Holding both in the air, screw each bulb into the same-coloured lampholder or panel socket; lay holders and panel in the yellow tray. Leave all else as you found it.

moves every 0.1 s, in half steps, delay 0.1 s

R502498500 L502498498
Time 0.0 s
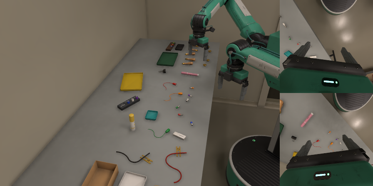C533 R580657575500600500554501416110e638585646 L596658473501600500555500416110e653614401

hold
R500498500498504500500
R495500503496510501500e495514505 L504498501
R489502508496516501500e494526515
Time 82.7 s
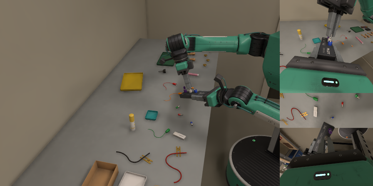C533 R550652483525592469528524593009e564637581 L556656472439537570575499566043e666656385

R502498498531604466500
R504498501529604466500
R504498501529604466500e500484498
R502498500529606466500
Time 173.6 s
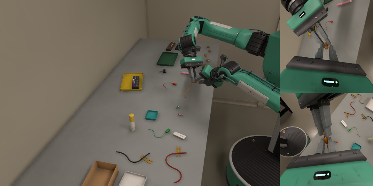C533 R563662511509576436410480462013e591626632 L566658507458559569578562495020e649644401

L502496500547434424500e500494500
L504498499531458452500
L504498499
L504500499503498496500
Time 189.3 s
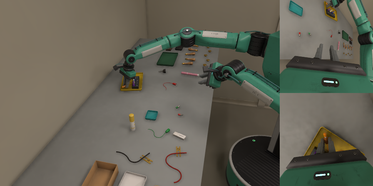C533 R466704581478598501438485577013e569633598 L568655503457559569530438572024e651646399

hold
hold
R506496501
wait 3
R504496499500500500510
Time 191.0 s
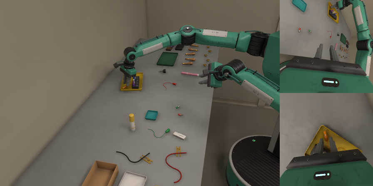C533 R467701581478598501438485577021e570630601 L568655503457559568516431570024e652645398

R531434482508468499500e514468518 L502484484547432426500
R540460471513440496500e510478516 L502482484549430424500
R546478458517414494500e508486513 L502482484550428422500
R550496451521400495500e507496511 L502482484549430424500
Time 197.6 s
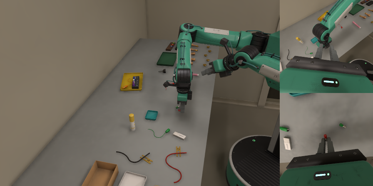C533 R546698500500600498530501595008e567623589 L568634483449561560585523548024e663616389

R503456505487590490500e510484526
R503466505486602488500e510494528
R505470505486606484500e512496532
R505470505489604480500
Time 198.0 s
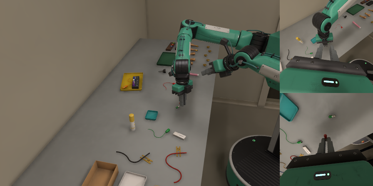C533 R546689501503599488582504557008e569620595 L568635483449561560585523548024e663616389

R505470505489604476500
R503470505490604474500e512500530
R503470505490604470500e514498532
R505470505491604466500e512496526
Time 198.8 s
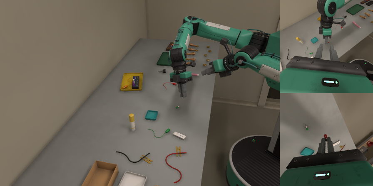C533 R547677503510592463557464426008e575619609 L568634483449561560585523548024e663616389

R503470505495598451500e513498522 L492518511
R503470505495594447500e513500522 L480540525
R505470505498592445500e513502522 L468560540500498498500
R503468507498590441500e513500522 L463572549502498498500
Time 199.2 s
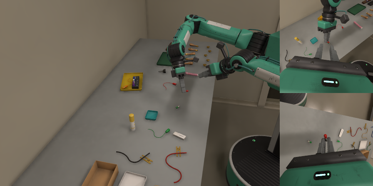C533 R548672504513587453491454412008e579619615 L565639486449561560584523549024e661618391

R505468505498586441500e513498520 L463572547502498498500
R510466497499572449500 L475556537
R516466490500556460500 L484534524
R516472486499532476500 L495514509
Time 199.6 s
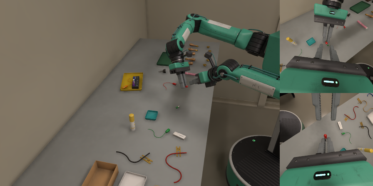C533 R549665505516580442423473442008e582618619 L557654496449561561584520550024e652624399

R514482486499514490500
R509490491
hold
R504498501500500500500
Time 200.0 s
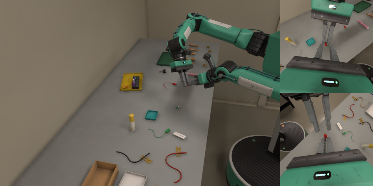C533 R551662503516578440416479450008e582617620 L556656497449561561584521550024e651626400

hold
hold
L500502502500498500500
L495506505
L490510513
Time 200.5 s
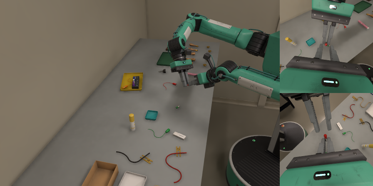C533 R551662503516578440416479450008e582617620 L556656497449561560584521550024e651625400

L488514514500498502500
L490512513
L495506507
hold
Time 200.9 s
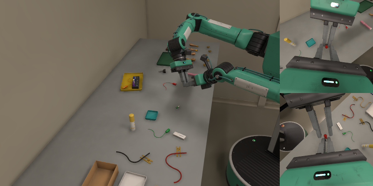C533 R551662503516578440416479450008e582617620 L553659500448561560583521551024e649627403

R502496498
hold
hold
L504498501500500500476
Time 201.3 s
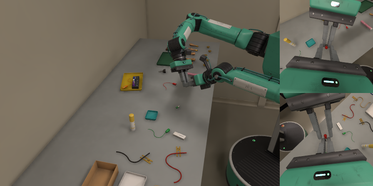C533 R551662503516578440416479450008e582617619 L553659500448561560583521551024e649627403

hold
hold
hold
hold
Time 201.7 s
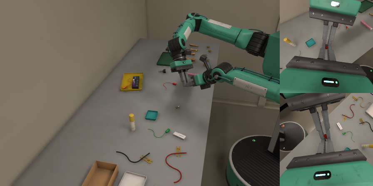C533 R551662503516578440416479450008e582617620 L553659500448561560583521551009e649627403

hold
R502498498500500500518
hold
R504498501
R504498501
hold
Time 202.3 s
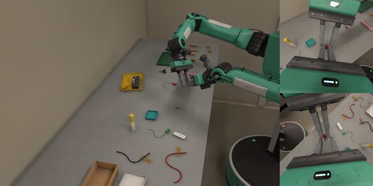C533 R550662503516578440416479450026e582617619 L553659500448561560583521551009e649627403

hold
R497504508502500500500 L509490491500502500500
R491514521 L519482482500504502500e510496485
R487528547507496505500 L523476479500506502500e515494480
R487538575515494510500 L521478481
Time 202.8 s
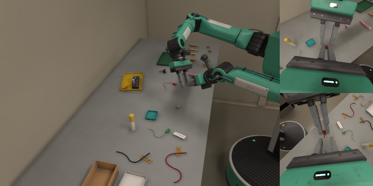C533 R549663505516579441416480450026e582618620 L554658499448561560584521550009e650626402

R492542602526490514500 L514486490500504500500
R495546620534486517500e530520543
R498546627536482519500e534518543
R502546630538482518500
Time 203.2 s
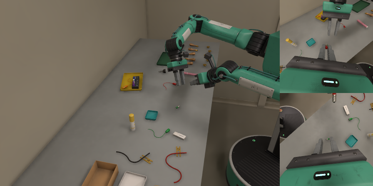C533 R547672525512589455421481441026e588623629 L557655496450561562585522548009e652626399

R502544630540482516500
R502542630540482516500
R500544627536482513500
R501546623533484511500
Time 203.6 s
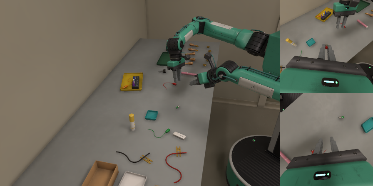C533 R546681548506597478430488429026e596630639 L557655496450561562585522548009e652626399

R499550609523490507500
R499552591516494504500
R499542564
R501528538
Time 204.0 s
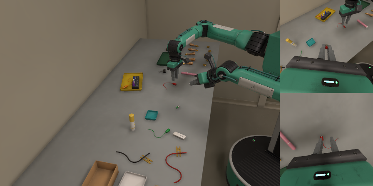C533 R546692573500600498438498422026e606639647 L557655496450561562585522548009e652626399

R501512518
hold
hold
hold
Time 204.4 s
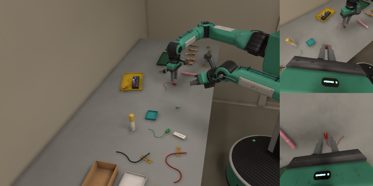C533 R546697580500600500438500421026e609641648 L557655496450561562585522548009e652626399

R502502498
R502510498
R504522501
R504530501
R504528501
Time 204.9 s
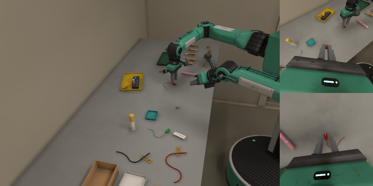C533 R546699580500600500438500421026e609641648 L557655496450561562585522548009e652626399

R504524501500502500500
R502516498
R502508498
hold
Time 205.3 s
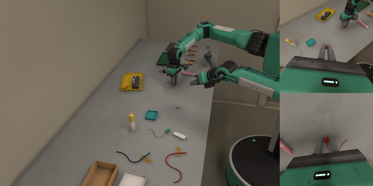C533 R546706580500600500438500422026e609641648 L557655496450561562585522548009e652626399

R504498501
hold
hold
R502498498500500500474
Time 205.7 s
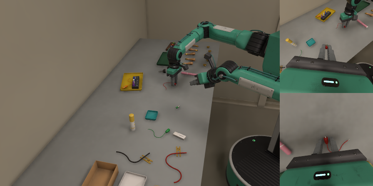C533 R546706580500600500438500422026e609641648 L557655496450561562585522548009e652626399

hold
hold
hold
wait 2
R502480500
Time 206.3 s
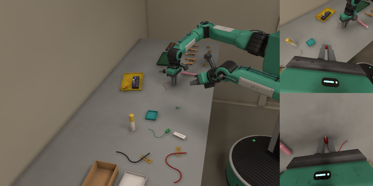C533 R546706580500600500438500422013e609641648 L557655496450561562585522548009e652626399

R502460500
R502426500
R502400498
R503386492498500500500
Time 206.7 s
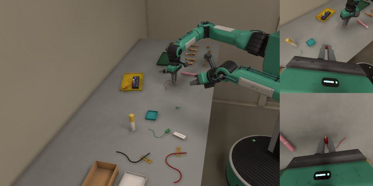C533 R546698581500600500438500422013e609641649 L557655496450561562585522548009e652626399

R503390480496502499500
R503414450488506496500
R504440418479508493500
R506464390473512490500
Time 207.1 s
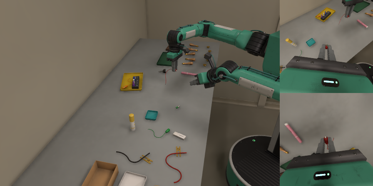C533 R546677576501600495436497423013e606638647 L557655496450561562585522548009e652626399

R506478372467514487500
R507482366466516485500
R505482363464516485500e456466457
R505482363464514485500e456466453
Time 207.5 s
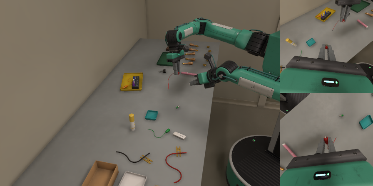C533 R547671551508596474428488431013e597631639 L557655496450561562585522548009e652626399

R505480367464514485500
R507480368466514485500
R508480374468514483500
R512476391474510486500
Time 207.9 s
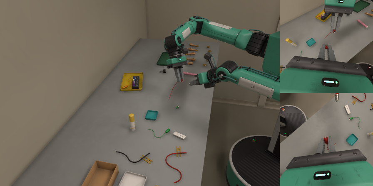C533 R547668522515585450420481443013e587625629 L557655496450561562585522548009e652626399

R516474415481508491500e475484464
R518474446488504496500
R516480474
R510490489
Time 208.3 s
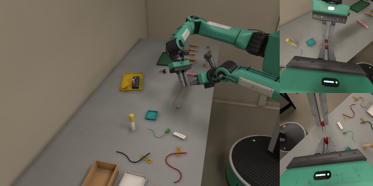C533 R550663504518576438416480450013e582622621 L557655496450561562585522548009e652626399

R505496497
hold
hold
hold
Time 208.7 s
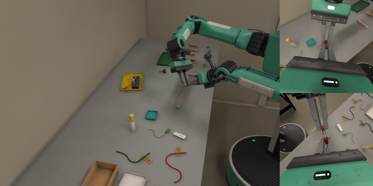C533 R551662503518576438416479450013e582622620 L557655496450561562585522548009e652626399

hold
L502498500500498502500
L498502502
L495504503
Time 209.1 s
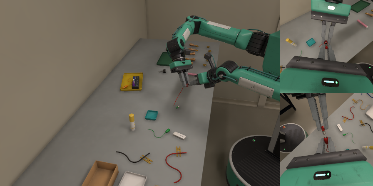C533 R551662503519576438416479450013e582622620 L557655496450561562585522548009e652625399

L495504505
L497504506500498502500
L497504506
L497502506
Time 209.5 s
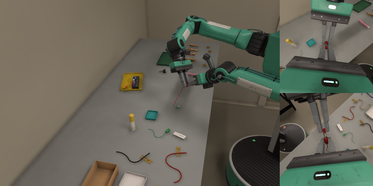C533 R551662503519576438416480450013e582622620 L555657497449560561584523549009e651626400

L499502504
hold
L502500500
L502498500
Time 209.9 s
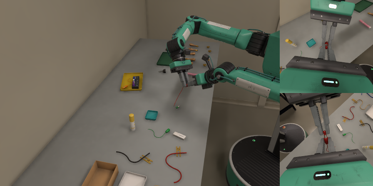C533 R551662503518576438416479450013e582622620 L554657498448560561584523549009e650626401

hold
hold
L502498498500502502500
L502498498493510509500
L502498498473532533500
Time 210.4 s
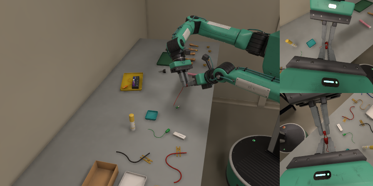C533 R551662503518576438416479450013e582622620 L554658498448560561584524548009e650626401

L504498501451556558500
L504498501441568570500e495516503
L502498500439572574500
L502496500439572572500
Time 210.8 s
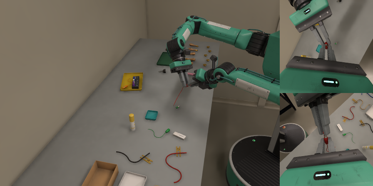C533 R551662503518576438416480450013e582622620 L554658498448560561579561507009e650629401

L502498500439570572500e495512505
L502498500437572574500
L502496500437572574500
L502496498439570572500
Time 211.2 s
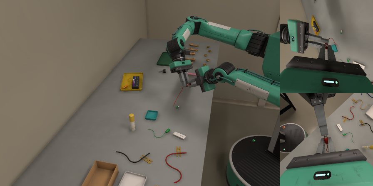C533 R550662503518576438416479450013e582622620 L554658499449560561516577438009e649632401

L502498498439572574500e498510502
L502498500439572574500
L502498500439570574500
L502498500439570574500
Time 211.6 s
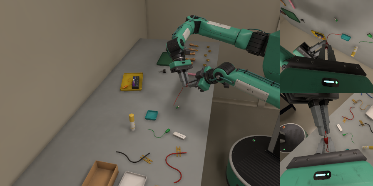C533 R550661503518576438416479450013e582621620 L554658498449560561454541421009e649634401

L502496500439570574500e497504504
L502498500437570574500
L502496500437572574500
L502496500439570572500e497508504
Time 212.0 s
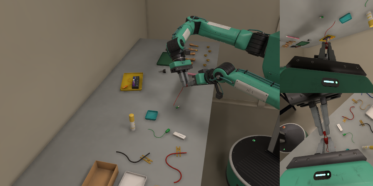C533 R551662503518576438416479450013e582622620 L554658499448560561414466461009e649636402

L502498500439570574500
L502498500439570574500
L502496500439572574500e498508502
L502498500439572574500
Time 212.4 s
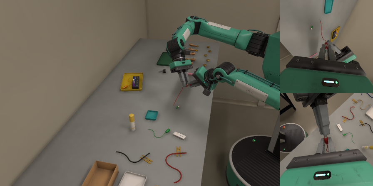C533 R551662503518576438416479450013e582622620 L554658499448561561442423528009e649637402

L502498500439572574500e498504502
L504498501439572572500
L502496500439572574500
L502498500439572574500e498504502
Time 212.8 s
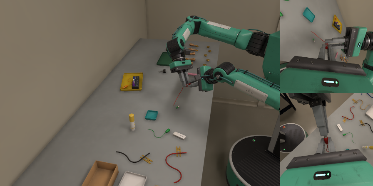C533 R551662503518576438416479450013e582622620 L554658499449561561511435575009e649637402

L502498500444568569500
L504496501464542543500
L504498501487516518500
hold
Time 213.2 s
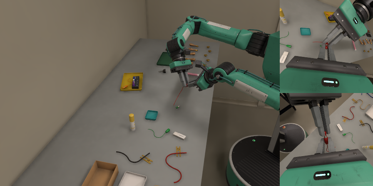C533 R551662503519576438416479450013e582622620 L554658499448561560559475576009e649638402

L502498498
hold
L502498500500500500510
L502498500500498498500
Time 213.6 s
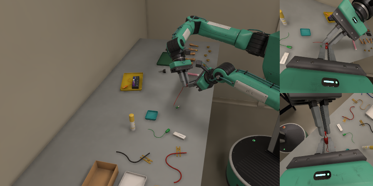C533 R551662503518576438416479450013e582622620 L554658499448560561560475576009e649638402

L504498501507492491500
L504498499529468468500
L504498499549442442500e500498500
L502496498561430430500
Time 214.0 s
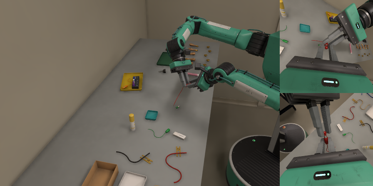C533 R551662503519576438416480450013e582622620 L554658499448560561542456579019e649639402

L502496500563426426500e498496502
L502500498563426426500
L504498501563428426500e498498502
L504498501563428426500
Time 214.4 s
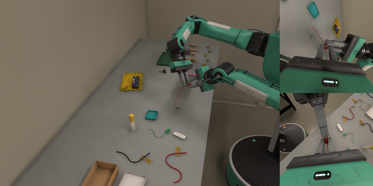C533 R551662503519576438416479450013e582622620 L554658499448560561469421552019e649637402

L502496498561428426500
L502498498561428426500e498498502
L504498501563426426500
Re499498496 L504498501563426428500e500494500
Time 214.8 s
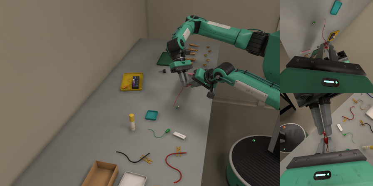C533 R551662503519576438416480450013e582621620 L554658499449560561422437496019e649637402

L504498499563428426500
L502496498563428426500e497494504
L502498500563428426500
L504498501563426426500
